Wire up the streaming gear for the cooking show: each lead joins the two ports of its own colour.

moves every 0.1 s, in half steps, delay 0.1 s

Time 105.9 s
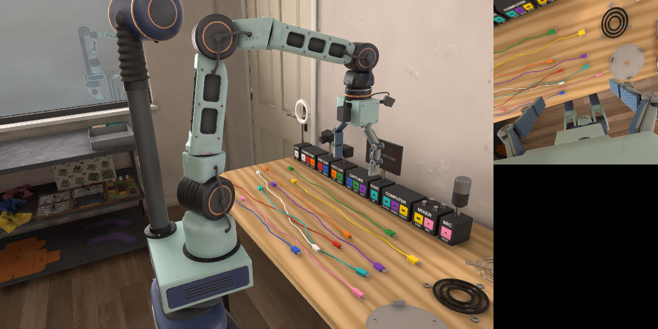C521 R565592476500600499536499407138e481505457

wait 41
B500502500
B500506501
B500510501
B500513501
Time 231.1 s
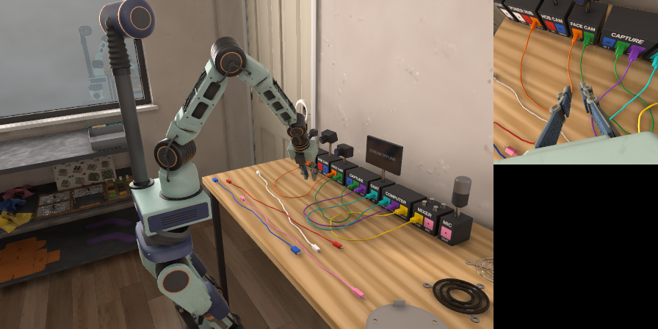C521 R551645586523587544590499456023e485521521

R415498549502464502500e492496495
R413502552500464502500e496498498
R413504552500462502500e500500504
R411504554500462502500e503500508
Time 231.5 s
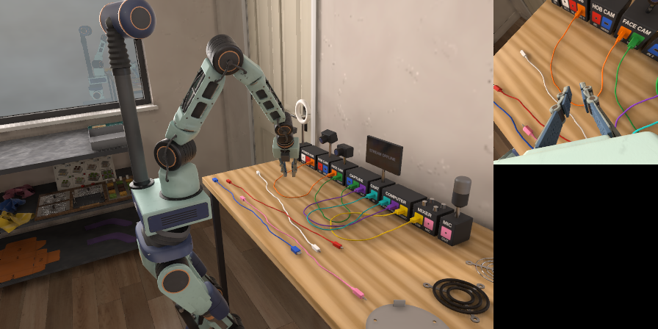C521 R532645597510587549598499482023e482519521

R413504554500464500500
R413506552500464500500
R413506552500464502500
R415508551500464502500
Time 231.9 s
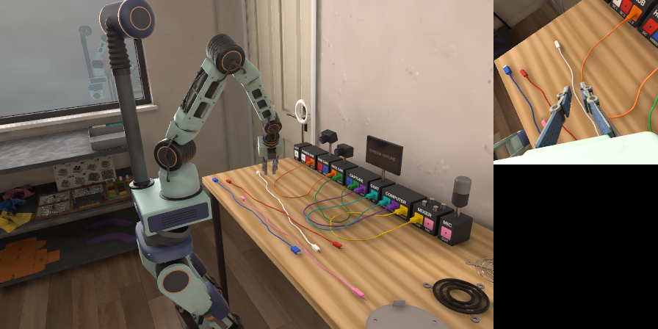C521 R512646608496587549600499510023e483519524

R413510554502462502500
R415512553502462500500
R415514551500464500500
R417516551500466500500
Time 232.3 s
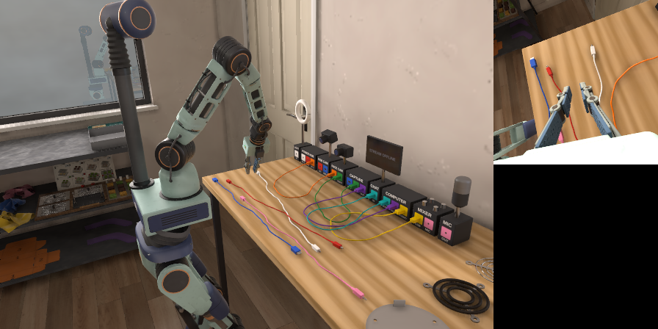C521 R493648620482587547593500537023e487521530

R417520551500464502500
R427524547500468502500
R438526540500474500500
R456524527500482500500
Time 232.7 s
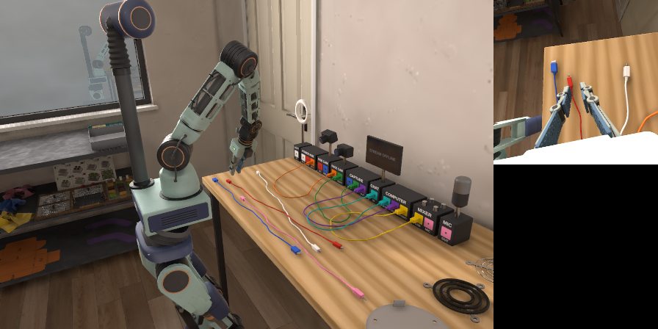C521 R476653630470587540581500559023e492525542

R477518515502490500500
R492510506
hold
hold
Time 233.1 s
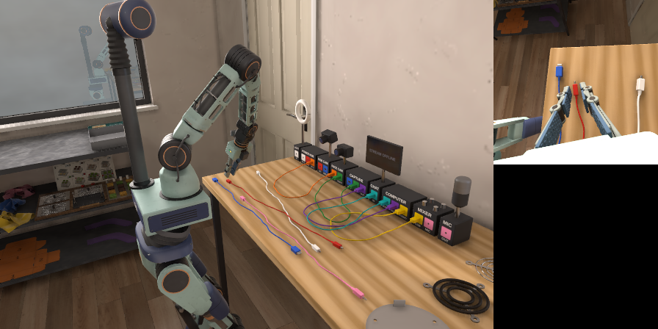C521 R471656633468586538576500565023e495528549

hold
R496508498500508500500
R494520498498516500500
R494532498498516500500
R494538498500514500500
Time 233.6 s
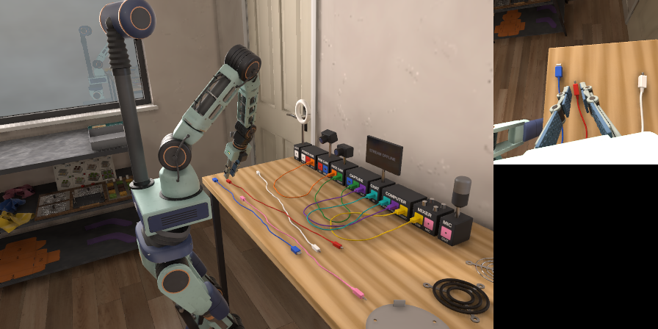C521 R470658633470587540580500560023e495529550

R496530498500510500500
R498518498
R500508500
hold
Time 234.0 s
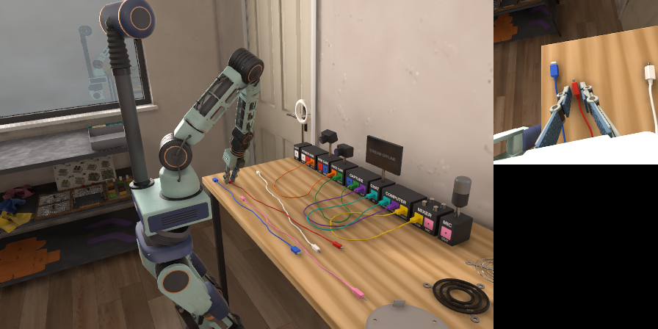C521 R469664632473587542584500554023e497531553

R500506500500500500490
R500506500500500500490
R500506500498500500490
R502506502498500500483
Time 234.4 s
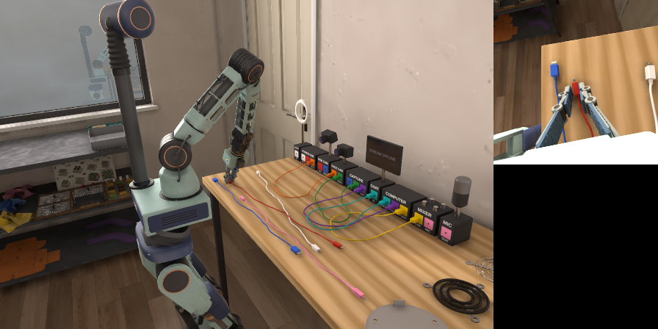C521 R469664632473587542584500554013e497532553

R500506500
hold
hold
hold
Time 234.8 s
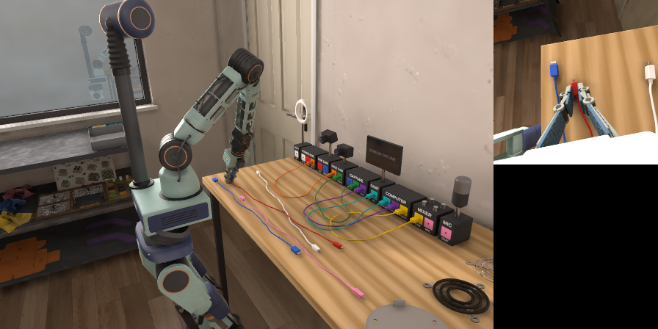C521 R470664632473587542584500554012e497531553

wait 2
R502494502500502500500
R506480504498506498500
R516462507496514496500
R525454508494522496500
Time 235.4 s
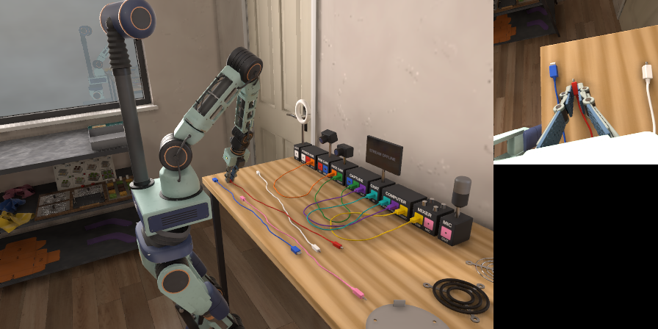C521 R470662633474587542585500552012e495529553

R537454512492528497500
R545460517492532497500
R547468519490534499500
R551472519490536499500
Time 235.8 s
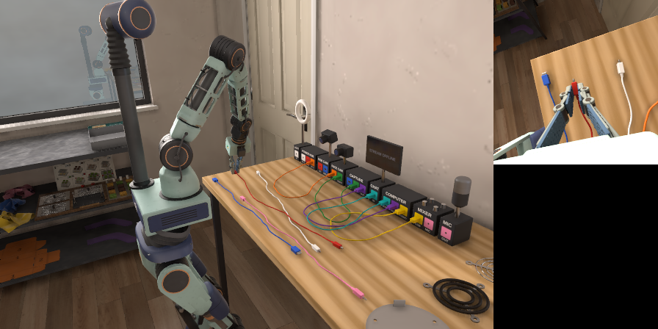C521 R478653635485590541594500534012e481519554

R555476521492536497500
R557480520494536496500
R559484520494536498500
R562486522494536500500
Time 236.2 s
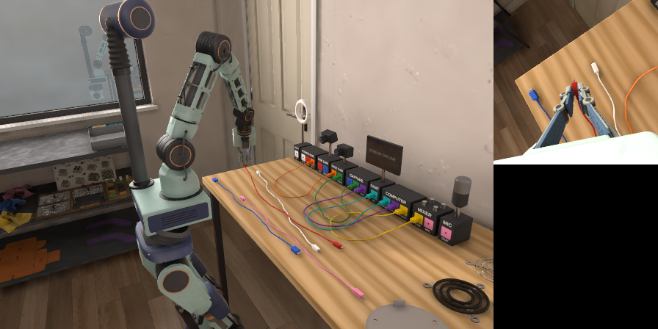C521 R490648640497593538600500507012e471516560

R560490522496536500500
R560492522498536498500
R559494520498536498500
R562496522500538500500
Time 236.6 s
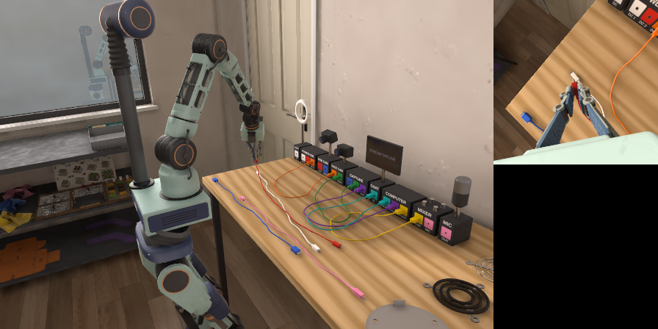C521 R503645645507594534598500480012e467517568

R562500522502536500500e491514541
R562500522504536498500e489516541
R560502522504536496500e493518541
R560504522504536494500
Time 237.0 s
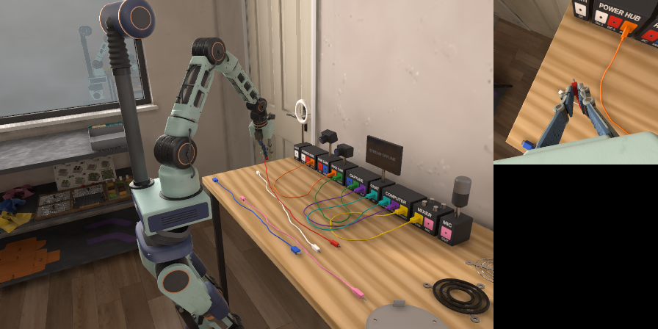C521 R516644650516594532588501453012e466520576

R560508522506536494500
R557510520506536494500
R559512520506536494500
R558514522507534492500
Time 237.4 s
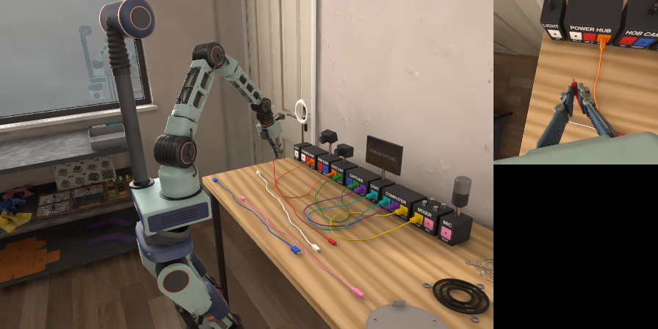C521 R530646655528592529572500431012e464525586

R556516523507534490500
R555520521505534490500
R553524521503530492500
R551528519503524492500
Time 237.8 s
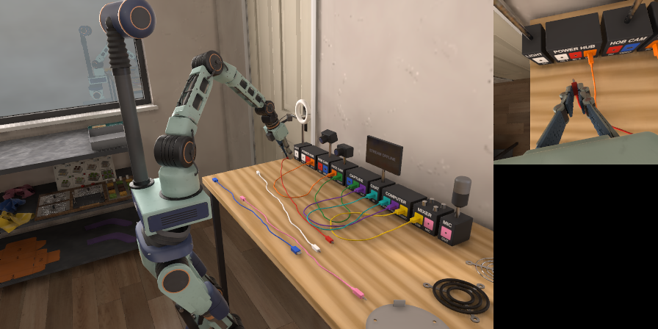C521 R542649660540588524552500414012e461534598

R545528515504514494500
R535528514
R525520508
R512514505500500500500
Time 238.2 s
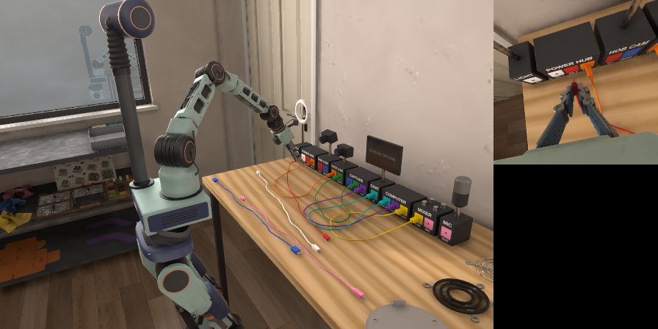C521 R552655664546586521541500409012e463545605

hold
hold
hold
R506498502
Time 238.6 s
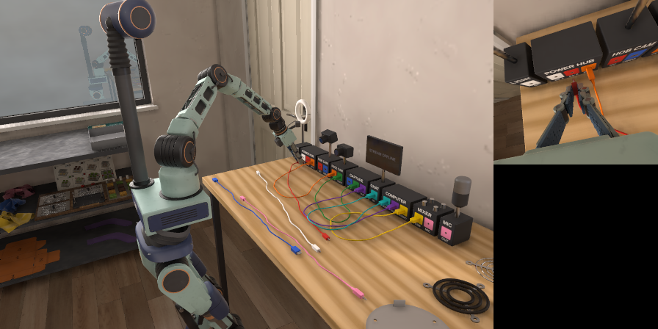C521 R554657665546586521541500409012e465547606

R512496503
R514498503
R512498505
R512500505
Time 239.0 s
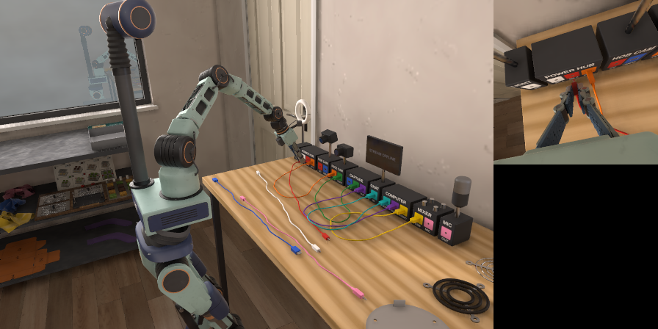C521 R556657665546586520541500409012e466548606

R512500505
R512502505
R514500505502502498500
R510500503
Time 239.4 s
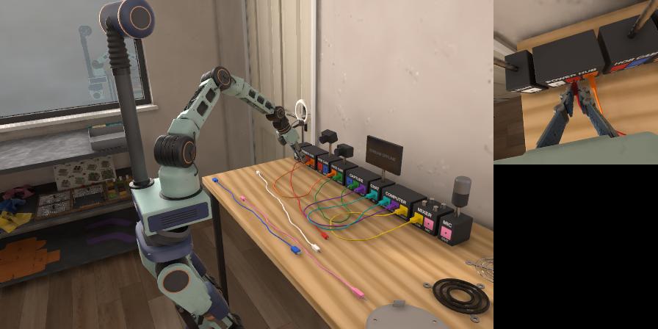C521 R558657667546586520541500409012e468549606

hold
R508500501
hold
R510500501
R514500505
R520500507
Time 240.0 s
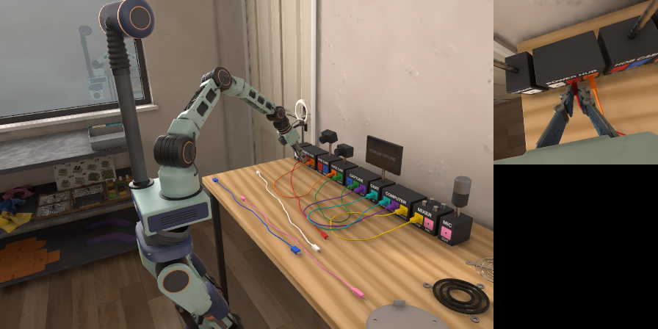C521 R558657667546586521541500409012e468550606

R522500507
R520500507
R522500507
R520500507
